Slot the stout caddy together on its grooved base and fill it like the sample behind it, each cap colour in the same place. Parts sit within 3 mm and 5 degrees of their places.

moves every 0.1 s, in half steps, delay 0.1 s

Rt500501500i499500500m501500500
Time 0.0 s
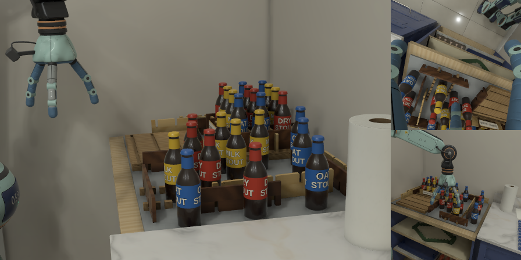C514 R424560545501600500492500600142t500418647i571541647m429541647e363476603

R500494500t500512500i490494500m510494500
R500486500
R500484500t500511499i491495499m509495499
Rt500507499i491495499m509495499
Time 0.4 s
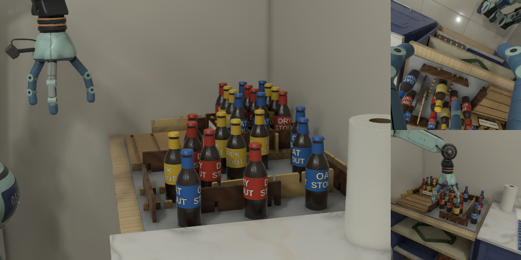C514 R424559545501600500492500600126t500429647i561535647m439535647e363476604

Rt500506500i490495500m510495500
Rt500505500i490494500m510494500
Rt500506500i489494500m511494500
R500498500t500507500i490494500m510494500
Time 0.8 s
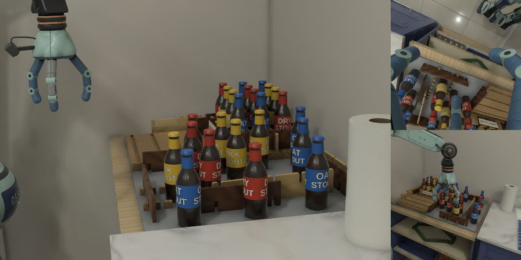C514 R424558545501600500492500600104t500437647i551530647m449530647e363476604

R502488499t500508500i490494500m510494500e500488500
R502478499t500508500i490494500m510494500e499478498
R503480501t500508500i490494500m510494500e499474498
Rt500509500i490494500m510494500
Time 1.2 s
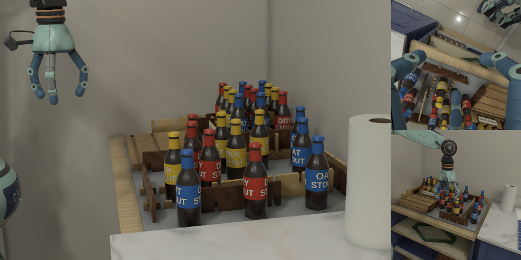C514 R424554545501600500492500600080t500446646i539523647m461523647e362473604

R497502499t500510500i490494500m510494500
Rt500512500i490494500m510494500
Rt500512500i489494500m511494500
Rt500512500i489494500m511494500
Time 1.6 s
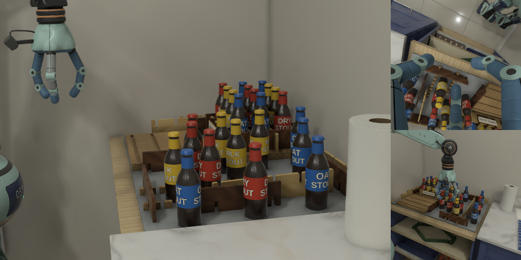C514 R424555545501600500492500600054t500458647i527516647m473516647e363472603

Rt500512500i495497500m505497500
Rt500512500i495497500m505497500 B501499501
Rt500509500i499499500m501499500 B504494502
R500500500t500507497i487493495m513493495 B509488505
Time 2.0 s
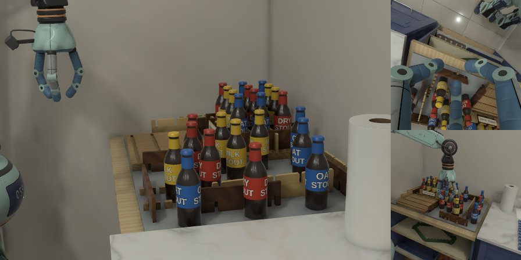C514 R424554545501600500492500600032t500473647i520511647m480511647e363472603

Rt500504500i499499500m501499500 B514481507
Rt500507498i491495496m509495496 B518476509
Rt500514495i486491491m514491491 B521472511
Rt500500501i504502501m496502501 B523469513
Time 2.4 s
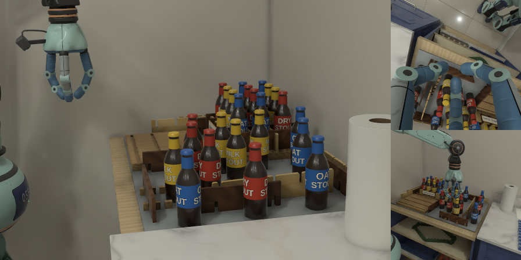C514 R433554538501600500490500599016t500481645i513507644m487507644e369472597

B525466514
Ri511507506m489507506 B526465514
B526466514
B524468513
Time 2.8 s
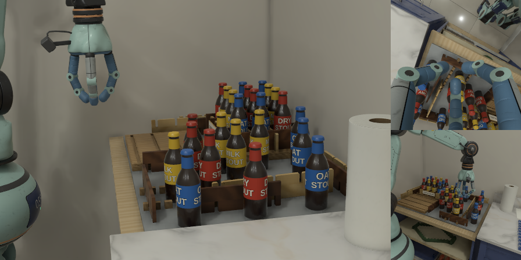C514 R448555528501600500486500599023t500480646i517509646m483509646e381472584

B521471511
B518475510
B515480508
B511486506
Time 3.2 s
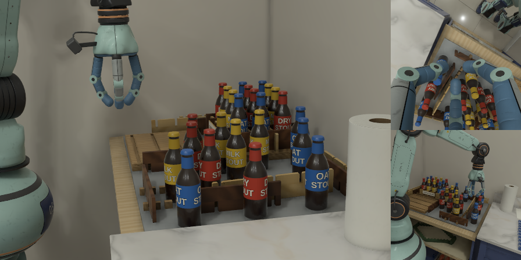C514 R461555520501600500482500598025t500479647i518510647m482510647e393472573

B507492504
hold
hold
hold
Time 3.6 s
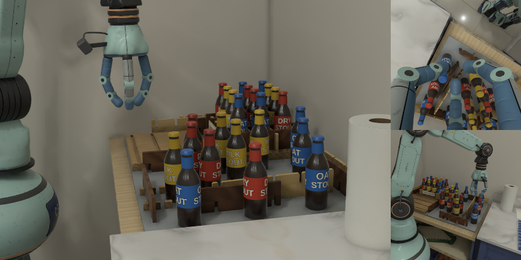C514 R465555519501600500481500598025t500479647i518510647m482510647e397472570

hold
hold
hold
hold
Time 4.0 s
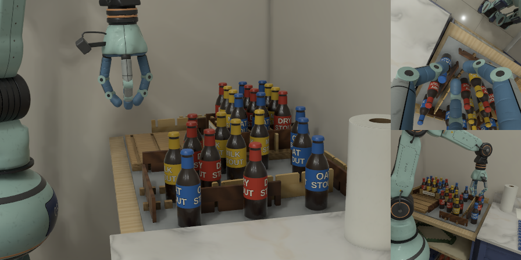C514 R465555519501600500481500598025t500479647i518510647m482510647e397472570

R500514500
R503528501
R510524507
R523512511
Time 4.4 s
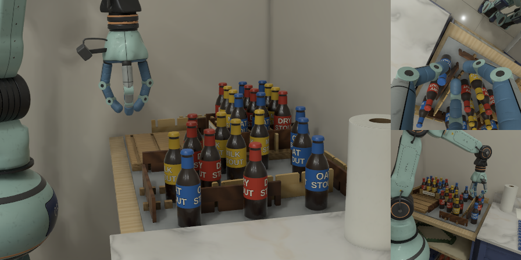C514 R465558519501600500482500598025t500479647i518510647m482510647e398472570

R547510525
R571516538497498499500
R591530548
R599538551497498499500
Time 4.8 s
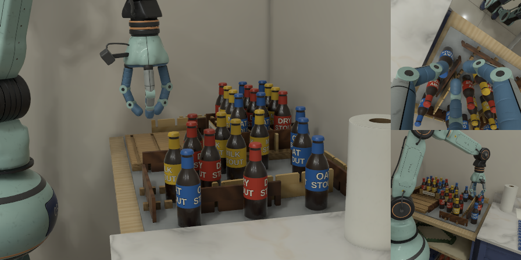C514 R477561525501600499481501598025t500479647i518510647m482510647e403474569

R600544553497498499500
R600546553496498497500
R600548553496498497500
R600548553496496497500
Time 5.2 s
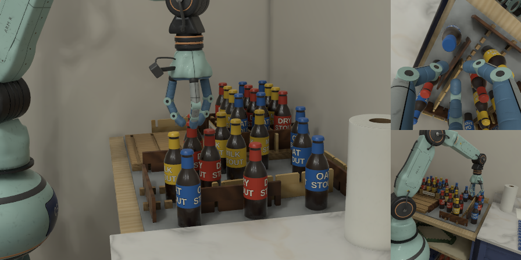C514 R498571537501600496479504598025t500479647i518510647m482510647e418480567

R600548553496496497500
R600548553495498498500
R600548553495498498500
R600550553496496497500
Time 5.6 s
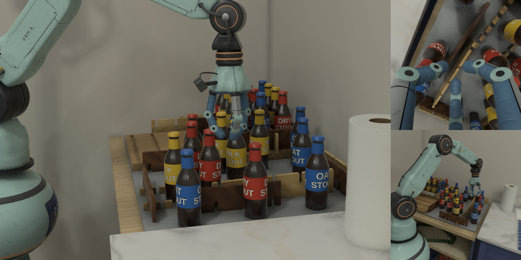C514 R520581549501600493477507597025t500479647i518510647m482510647e436490569

R596552550496498497500
R593554549496498497500
R585554544
R572552537498498496500
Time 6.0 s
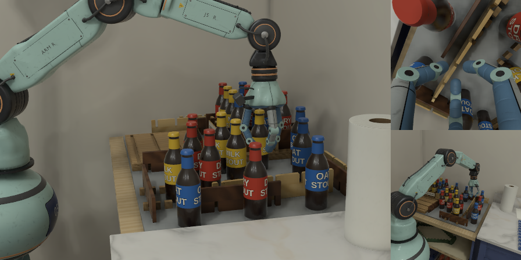C514 R540592561502600490475510596025t500479647i518510647m482510647e453508573

R548546522
R523536511
R508520503
hold
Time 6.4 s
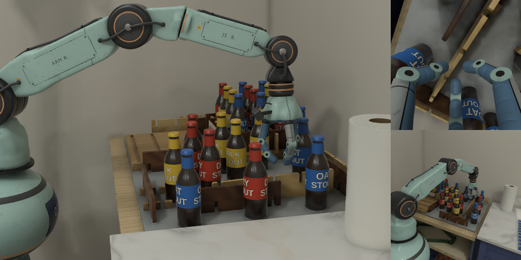C514 R549602565503599490475511596025t500479647i518510647m482510647e462522575

R500500500500500500500
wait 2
R500518500t500497500i503502500m497502500
R500534500
R500542500
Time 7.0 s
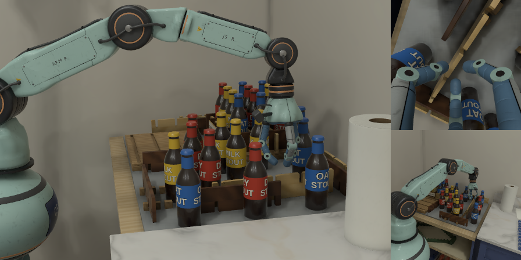C514 R549603565503599490475511596026t500479647i518510647m482510647e462523576

R500540500
R500536500
R500528500
R500516500
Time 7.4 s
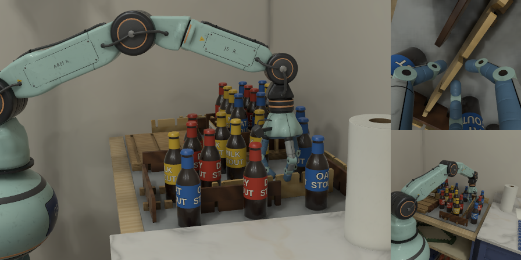C514 R549612565503599490475511596031t500476647i521512647m479512647e464526575

hold
hold
Rt500506500i494497500m506497500
Rt500512500i489494500m511494500
Rt500510500i491495500m509495500
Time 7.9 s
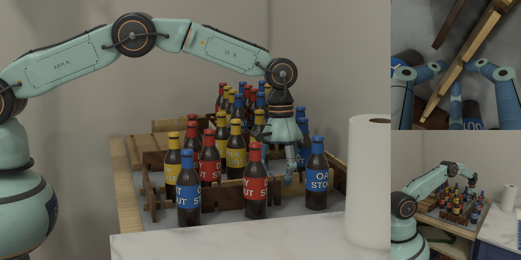C514 R549614565503599490475511596030t500477647i520512647m480512647e464527575

Rt500509496i488493494m512493494
Rt500518490i477487484m523487484
Rt500522486i474484479m526484479
R500496500t500523486i477485481m523485481
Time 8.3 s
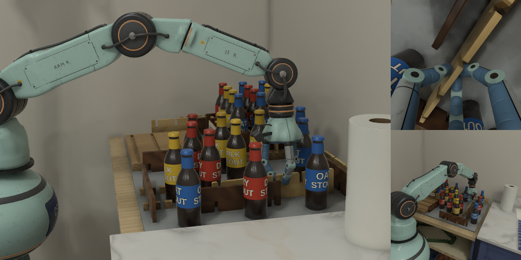C514 R549614565503599490475511596005t500487646i507506644m493506644e464527575

R500482500t500524485i477484480m523484480
R500464500
R500440500
R500418500
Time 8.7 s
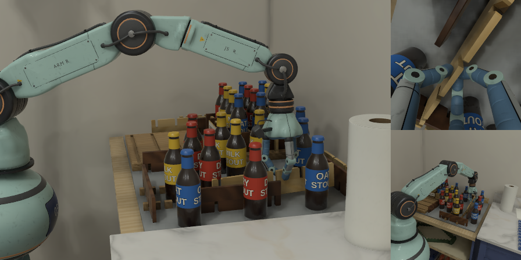C514 R549610565503599490475511596002t500488645i505506643m495506643e463526576

R500394500
R497378504
R491376519501496502500
R483384539501490502500t500523486
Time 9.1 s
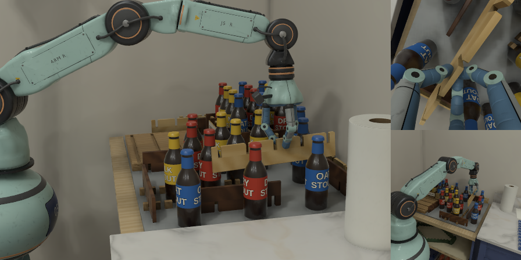C514 R549588565503599490475511596002t500488645i505506643m495506643e460519576

R469402567499480503500
R460424589500470504500m522484481
R454446605501464506500i478484481
R449464614503460505500
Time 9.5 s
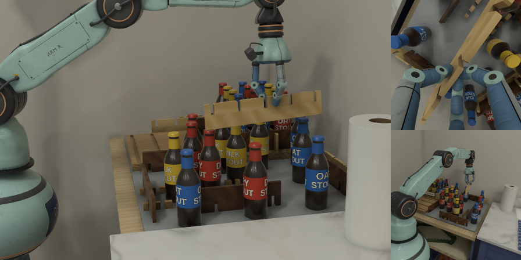C514 R543567579503599490461510592002t500488645i505506643m495506643e454510582

R448478615503456505500
R447484617503452505500t500522486
R448490617503450505500
R447490617503448505500
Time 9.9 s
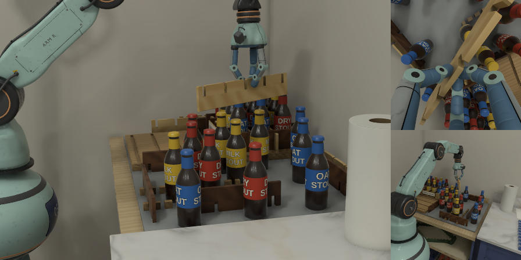C514 R531561604503600492433508574002t500488645i505506643m495506643e445499592

R447490617503448505500i478485481
R448490617504450505500
R448492617504450505500
R447492617504450505500
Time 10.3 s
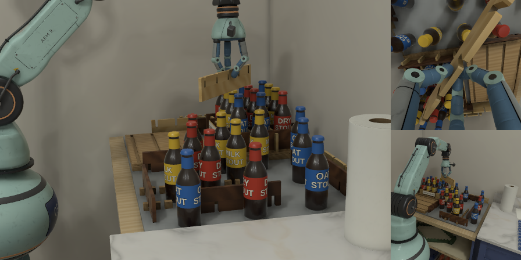C514 R520559629502600494410504543002t500488645i505506643m495506643e438495601

R448496617504452503500
R448502617504454503500
R448518615502458504500
R451536609504464503500
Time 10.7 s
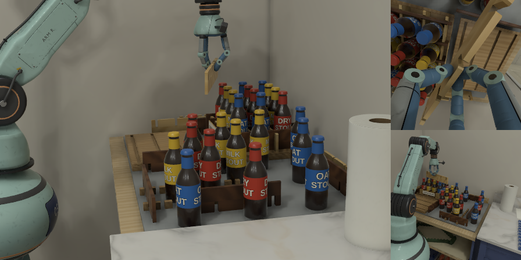C514 R508558655501600497400502507002t500488645i505506643m495506643e433495611

R459562592503470501500
R468588570503476501500
R483608539503486501500
R492622517
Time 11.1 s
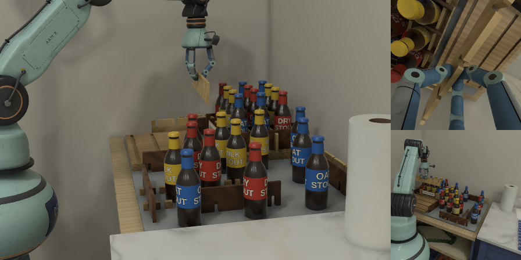C514 R498571675501600498401500484002t500488645i505506643m495506643e432499621

R499616503
R499600498
R501576497
R501552497
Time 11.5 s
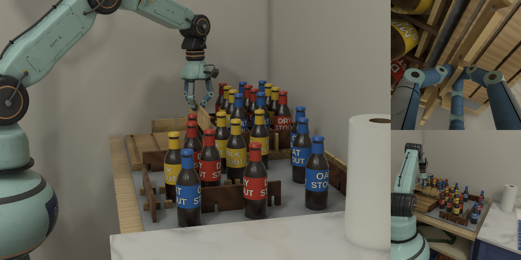C514 R497595677500600498402500482002t500488645i505506643m495506643e435505624

R499526498
hold
hold
hold
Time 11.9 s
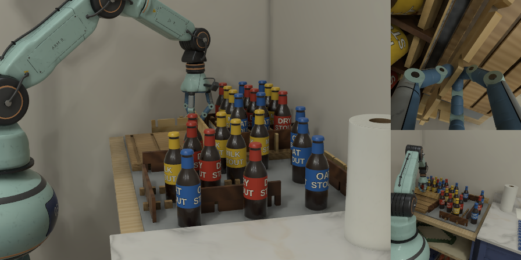C514 R497603677500600499402500482002t500488645i505506643m495506643e436507625

R500512504503500496500
R499524507506498493500
R499526503
R500520500501500497500
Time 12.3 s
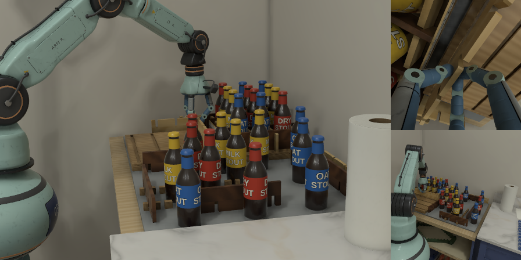C514 R497605678503600501402503481002t500488645i505506643m495506643e436507625

R499514498
R499508498
R501502497
R502502495
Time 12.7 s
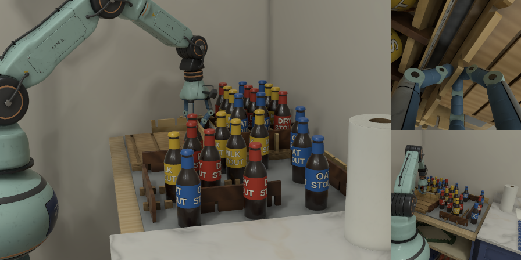C514 R497609678504600501402504481002t500488645i505506643m495506643e436507626

R501502497
R500504500497500499500
R499508503496500500500
R499510503496500500500
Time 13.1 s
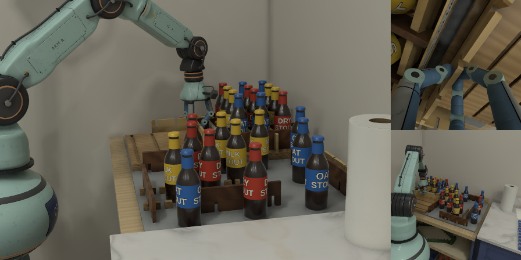C514 R497609677504600500402504481002t500488645i505506643m495506643e436508626

hold
hold
R501504502i478484481
R501506502
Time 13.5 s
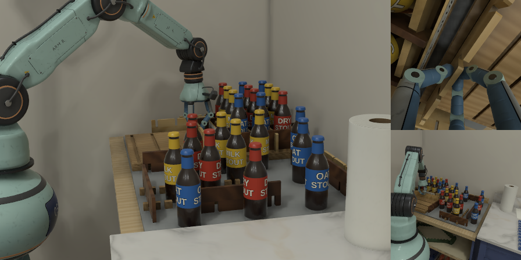C514 R497610678504600499402504481002t500488645i505506643m495506643e437509627

hold
R501508502
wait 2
Rt500522486
hold
Ri478484480
hold
Rt500517490i482487486m517487486
Rt500506497i494495496m506495496
Rt500499500i501500500m499500500
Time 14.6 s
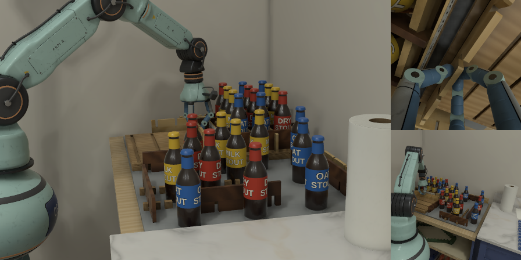C514 R497610678504600499402504481003t500488645i505506643m495506643e437509627

Rt500497500i503502500m497502500
R498508501t500495500i504502500m496502500
Rt500494500i507503501m493503501
Rt500494501i509503503m491503503
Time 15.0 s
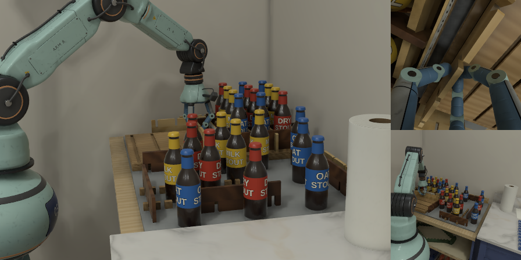C514 R497611678504600498402504481010t500483645i509508643m492508643e437509627

Rt500497501
Ri505501502m495501502
Rm497500501
hold
Ri501500500
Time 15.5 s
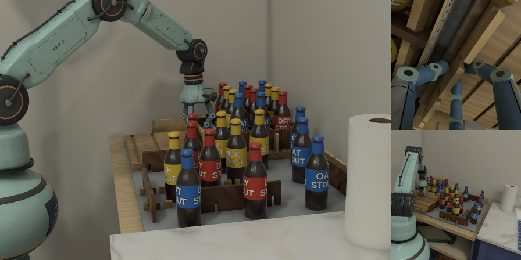C514 R497611678504600499402504481024t500479646i517510646m483510646e437509627

hold
R500498500
R500484500
R499466503
R493446510500506500500
R485436520502518499500
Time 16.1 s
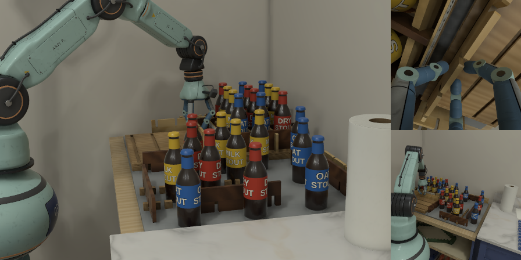C514 R497607678504600499402504481025t500479646i518510646m482510646e436508626

R470440545503542496500
R456456562505566496500
R452476568506580495500
R455490565506582495500
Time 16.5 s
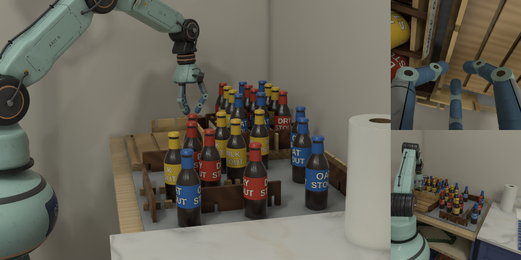C514 R491595687506600499401506512025t500479646i518510646m482510646e430504628

R456498562507584497500
R458504561509584496500
R457508564511584495500
R453510566512582497500
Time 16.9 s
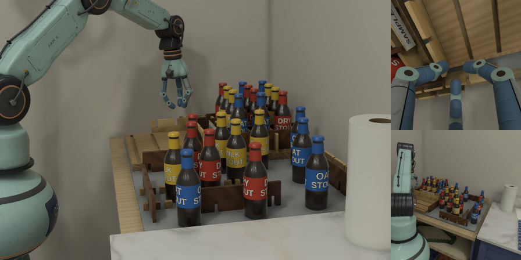C514 R481594700509600500427507568025t500479646i518510646m482510646e425505635

R455514565510574498500
R458522561508564498500
R470528545506540499500
R483530525504520500500
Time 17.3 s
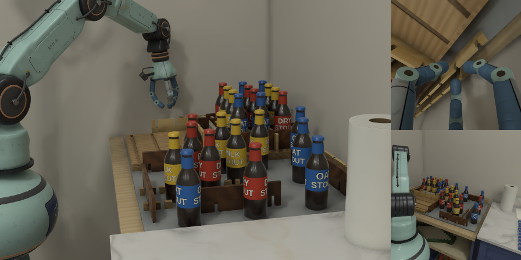C514 R471597714512599501473502596025t500479646i518510646m482510646e421510642

R495520509
hold
R500500500
hold
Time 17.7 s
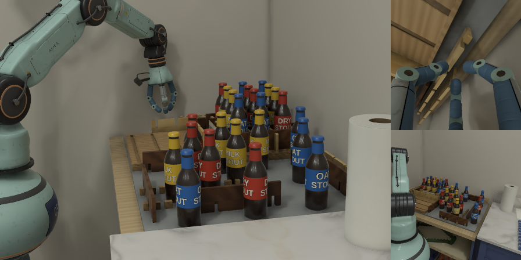C514 R469602718512599502482500598025t500479646i518510646m482510646e421513645

R500502500t500497500i503502500m497502500
R502518499
R503534501
R503540501
R503540501502500499500
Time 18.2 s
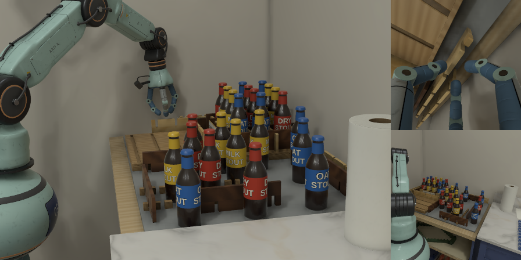C514 R469605718512599502482500598031t500476646i520512646m480512646e421514646

R502534499
R502526499
R502514499
hold
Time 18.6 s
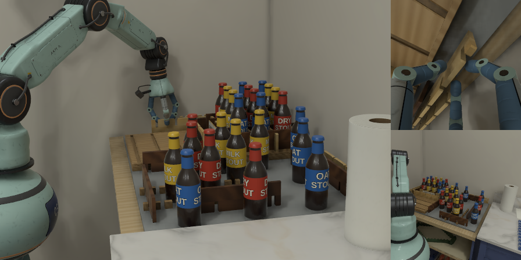C514 R470613718512599503482499598031t500476646i521512646m479512646e422517647

R500500500
hold
Rt500505500i496497500m505497500
Rt500512500i490494500m510494500
Rm510494500
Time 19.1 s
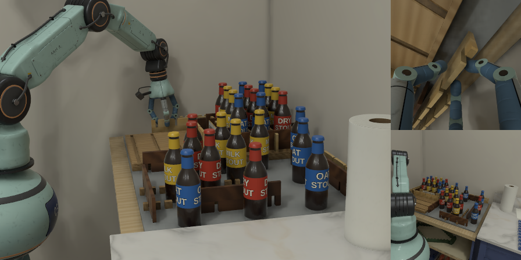C514 R470613718512599503482499598027t500479646i519511646m481511646e422517647

Rt500503499i496498498m504498498
Rt500513493i483490490m517490489
Rt500524485i472483478m528483477
R500498500t500529481i468481472m532481472
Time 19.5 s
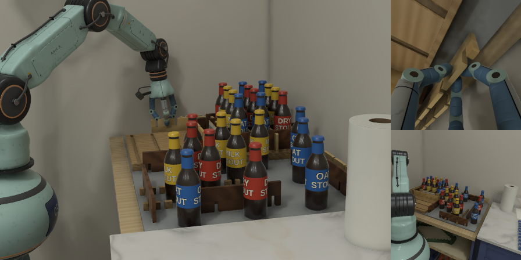C514 R470613718512599503482499598005t500487645i507506643m493506643e422517647

R500484500t500530479i472482473m528481473
R498466501t500528481i473482474m527482474
R496446500i474482475m527482475
R495430498t500526482m526482475
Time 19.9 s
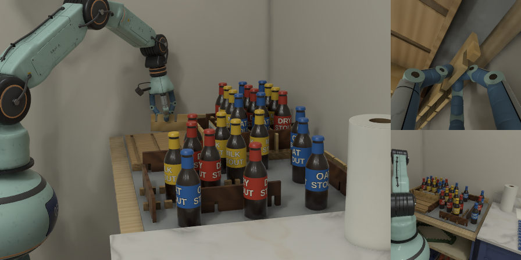C514 R470608718512599503482499598002t500488645i505506642m495506642e422516646

R496430500i475482476
R498442501t500526483i475482477m526482476
R498468501m525482476
hold
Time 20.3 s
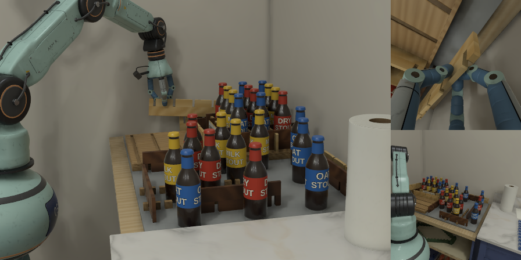C514 R469595718512599503482499598002t500488645i505506642m495506642e420510643

R500498500t500525483m525482477
Ri476483477
R500498500i476483478
R500486500
R498468501t500525484m525483477
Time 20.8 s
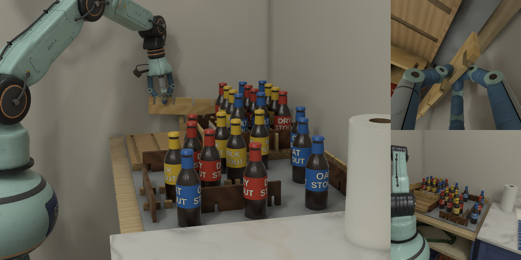C514 R469594718512599503482499598002t500488645i505506642m495506643e420510643

R496444500
R495424498
R495402498m524483478
R495386498
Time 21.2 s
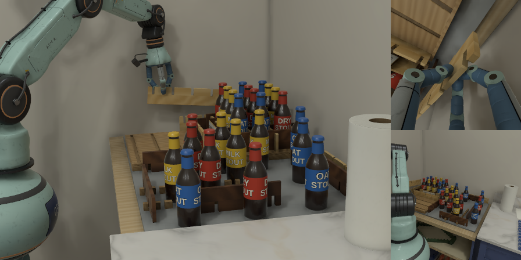C514 R468583718512599503482499598002t500488645i505506642m495506643e418506641

R496382495498504501500
R498388490498512501500t500524484
R502410486498530501500i477483479
R505432482496546502500
